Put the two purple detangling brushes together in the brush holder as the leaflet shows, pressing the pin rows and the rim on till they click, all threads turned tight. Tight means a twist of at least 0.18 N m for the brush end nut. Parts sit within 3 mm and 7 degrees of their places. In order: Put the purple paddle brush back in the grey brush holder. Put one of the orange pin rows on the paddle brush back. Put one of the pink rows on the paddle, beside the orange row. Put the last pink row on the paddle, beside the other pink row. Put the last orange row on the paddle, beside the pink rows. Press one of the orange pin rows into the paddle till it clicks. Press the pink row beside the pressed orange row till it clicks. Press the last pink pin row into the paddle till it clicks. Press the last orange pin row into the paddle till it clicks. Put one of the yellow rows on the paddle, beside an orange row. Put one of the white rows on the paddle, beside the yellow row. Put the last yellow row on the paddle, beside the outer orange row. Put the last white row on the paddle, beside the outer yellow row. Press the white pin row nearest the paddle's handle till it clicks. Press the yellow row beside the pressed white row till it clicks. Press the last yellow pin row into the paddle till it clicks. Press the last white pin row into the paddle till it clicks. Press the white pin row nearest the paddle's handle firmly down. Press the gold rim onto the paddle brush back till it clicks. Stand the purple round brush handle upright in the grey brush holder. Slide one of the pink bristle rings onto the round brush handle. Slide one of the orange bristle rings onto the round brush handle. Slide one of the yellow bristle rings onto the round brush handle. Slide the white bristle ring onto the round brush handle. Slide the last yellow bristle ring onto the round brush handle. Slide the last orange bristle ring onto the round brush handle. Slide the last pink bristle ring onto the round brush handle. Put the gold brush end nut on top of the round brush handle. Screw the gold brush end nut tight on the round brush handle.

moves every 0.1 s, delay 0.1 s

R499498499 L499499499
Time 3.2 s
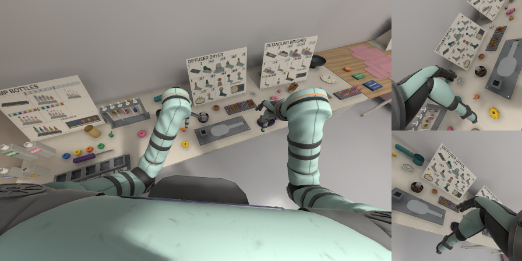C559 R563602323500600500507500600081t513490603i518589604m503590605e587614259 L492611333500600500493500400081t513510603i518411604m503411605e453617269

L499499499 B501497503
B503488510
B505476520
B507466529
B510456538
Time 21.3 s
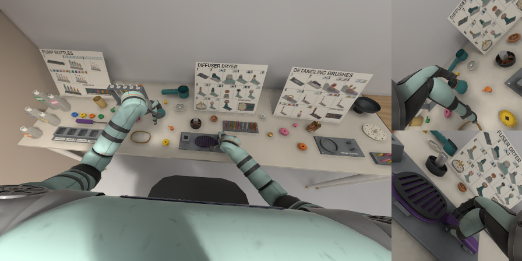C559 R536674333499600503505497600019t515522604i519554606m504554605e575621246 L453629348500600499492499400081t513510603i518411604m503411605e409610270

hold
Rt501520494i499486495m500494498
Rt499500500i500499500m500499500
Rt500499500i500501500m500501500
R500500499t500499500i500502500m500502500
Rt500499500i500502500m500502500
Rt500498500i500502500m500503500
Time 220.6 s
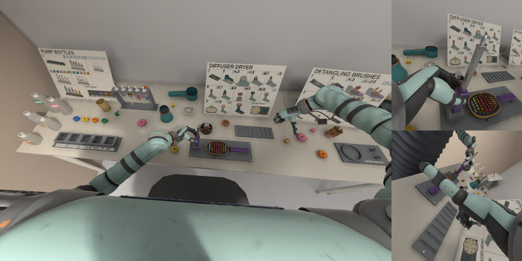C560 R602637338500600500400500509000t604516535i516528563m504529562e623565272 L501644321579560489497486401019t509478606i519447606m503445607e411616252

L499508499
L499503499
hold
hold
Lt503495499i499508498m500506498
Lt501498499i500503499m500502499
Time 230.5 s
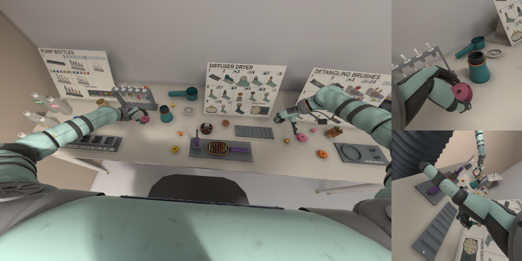C560 R602637338500600500400500509000t604516535i516528563m504529562e623565272 L429650355541591495487500401048t513491605i518431605m504430605e381580273

L536467482500514499500
L537467482499514499500
L536467482499514500500
L536466482499514500500
L536466483499514499500
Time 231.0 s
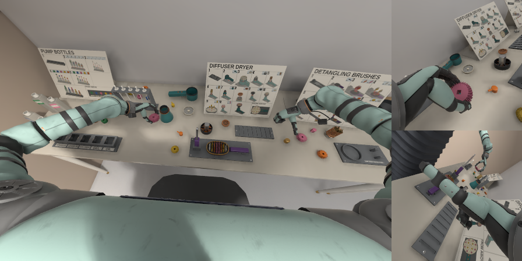C560 R602637338500600500400500509000t604516535i516528563m504529562e623565272 L449633345538591484462500407048t513491605i518431605m504430605e379573275

L536467483500514499500
L536467482500514499500
L536468482499514499500
L537471482499515500500
L540477481500515500500
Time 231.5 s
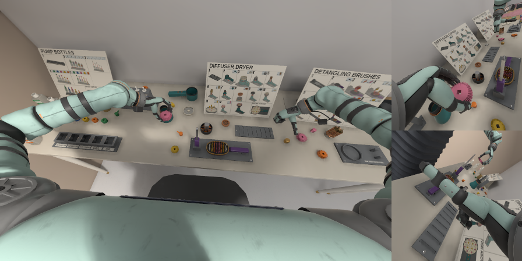C560 R602637338500600500400500509000t604516535i516528563m504529562e623565272 L468615336533591475440500420048t513491605i518431605m504430605e382568284

L541485480500516499500
L543492478499517499500
L544497478499516500500t500479496
L539500481500515500500
L532502484500513499500
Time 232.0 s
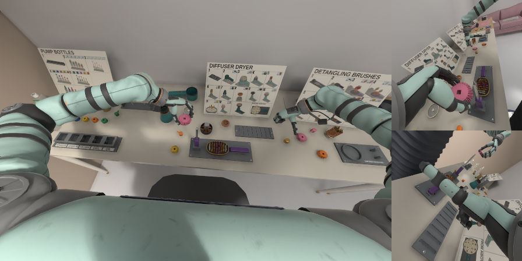C560 R602637338500600500400500509000t604516535i516528563m504529562e623565272 L491609325524591465418499442048t513491605i518431605m504430605e394570297

L520504489500508499500
L509504493
L502502496500501500500
hold
hold
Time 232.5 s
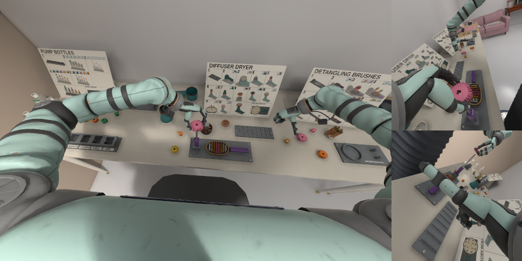C560 R602637338500600500400500509000t604516535i516528563m504529562e623565272 L501611319519590462411499454048t512491604i518432605m504430605e403573302

hold
hold
hold
L498499499
hold
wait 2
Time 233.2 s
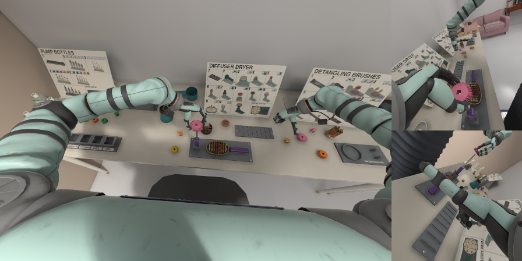C560 R602637338500600500400500509000t604516535i516528563m504529562e623565272 L501611320519590462411499454048t512491604i518432605m504430605e402573302

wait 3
L499501500502500500500
L500504500503500500500
L500508499503499500500
L500511499
L500515499501500500500
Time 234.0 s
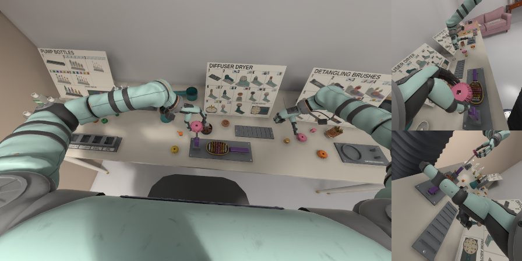C560 R602637338500600500400500509000t604516535i516528563m504529562e623565272 L501614320519592465412501453048t512491604i518432605m504430605e403575301

L499519499
L498529499
L499536499
L499539499
L499537499
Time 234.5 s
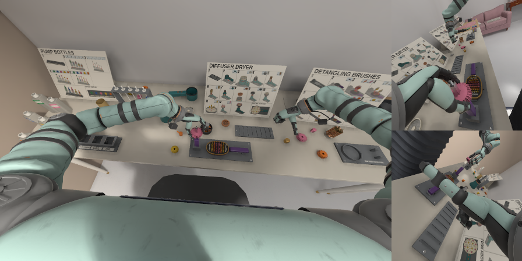C560 R602637338500600500400500509000t604516535i516528563m504529562e623565272 L502630320519592465411501453047t512491604i518432605m504430605e404582298

L499527498
L499515499
L499506500
hold
L498499499
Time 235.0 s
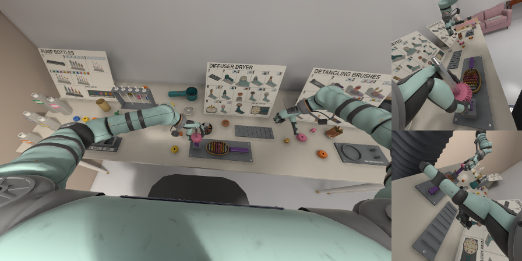C560 R602637338500600500400500509000t604516535i516528563m504529562e623565272 L502641320519592466412501453048t512491604i518432605m504430605e407589294

hold
Lt501484498i499509499m500507498
Lt500495500i500503500m500502500
Lt500501500i500499500m500499500
Lt500501500i500499500m500499500
Lt500502500i500498500m500498500
Lt500502500i500498500m500498500
Lt500506500i500494500m500494500
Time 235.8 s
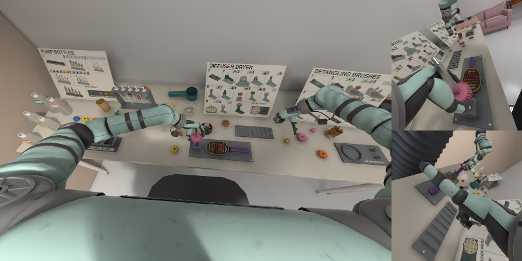C560 R602637338500600500400500509000t604516535i516528563m504529562e623565272 L501641320519592466412501453053t512494604i518430605m504428605e407589294

Lt500507500i500492500m500493500
Lt500505500m500495500
hold
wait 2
Rt499498503i500500503m500500501
Rt492488524i501504521m500502510
